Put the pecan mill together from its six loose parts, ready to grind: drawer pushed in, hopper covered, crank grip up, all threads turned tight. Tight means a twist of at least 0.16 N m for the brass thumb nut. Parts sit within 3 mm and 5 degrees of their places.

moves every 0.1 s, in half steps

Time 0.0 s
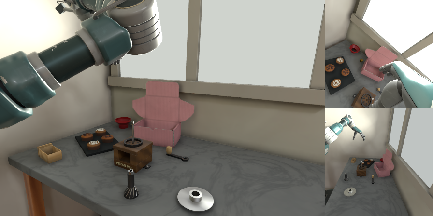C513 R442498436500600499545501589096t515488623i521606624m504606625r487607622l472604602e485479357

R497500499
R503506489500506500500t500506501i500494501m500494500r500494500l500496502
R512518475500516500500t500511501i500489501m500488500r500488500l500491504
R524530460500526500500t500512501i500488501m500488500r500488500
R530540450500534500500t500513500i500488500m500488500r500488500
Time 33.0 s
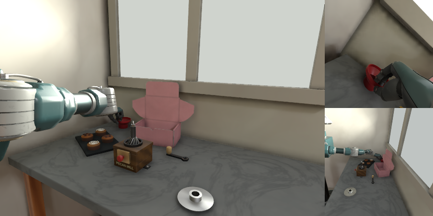C513 R431586531520591537541458581000t515541624i524555625m506555625r490540560l479540555e446532418

Rr500501497l500501498
R500496496
R501496497
Rm500489494r500501499l500501499
hold
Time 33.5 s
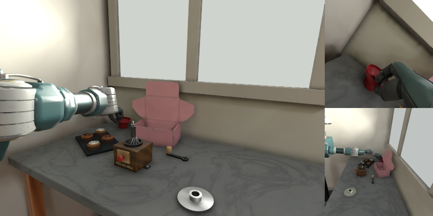C513 R432586530520591537541458581000t515541624i524555625m506555625r490541557l478541552e447532418

R497484490501502502500
R492462477500504500500r499501499l500501499
R485442456502510499500e536484492
R477436428502516499500e547484486
R473438408502520499500e548480483
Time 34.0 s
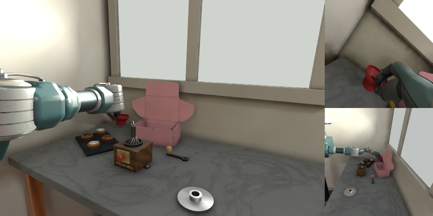C513 R429576522522590537547457577000t515541624i524555625m507555625r490542556l478542551e454528416

R473440399502522499500e535458490
R476444397502522499500e527444492
R484448395501522497500
R490448394501520497500e521438489
R495450394500520500500e513412486
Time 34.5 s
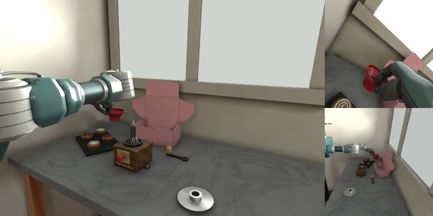C513 R425562495529589534559455567000t515541624i524555625m507555625r490542556l478542551e463515413

R502450394500522500500e507400483
R509450395499522498500e505410479
R516450396499522498500e504408473
R524452396499522498500e502402465
R531454397501522497500t503519492m498488494r500501500e497394456
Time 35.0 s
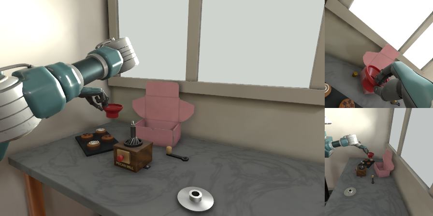C513 R430550469536589529570454554000t515541624i524555625m507555625r490542556l478542551e465490406

R536456399501522497500e494394447
R544456401499522498500e491396437
R549458405499522498500e491398428
R557462408499522498500e500416425
R562468409499524498500e518444429
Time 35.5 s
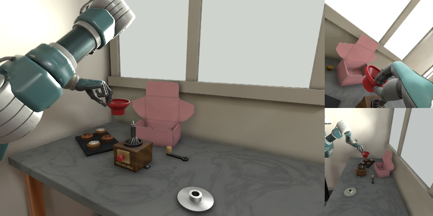C513 R443539444542588523578453540000t515541624i524555625m506555625r490543556l478542551e465465390

R569482413499524498500e516450428
R573500420499522498500e500450432
R557532437499518498500e495476471
R528574467499512498500e506528536
R507598492e503560573
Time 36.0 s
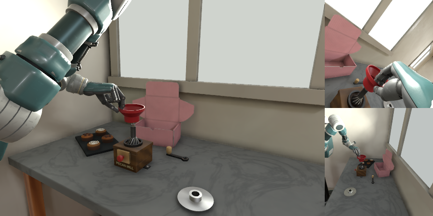C513 R458544426546588515583452527000t515541624i524555625m506555625r490543556l478542551e467459380

R499594503e498562572
R497562499
R495526496
hold
hold
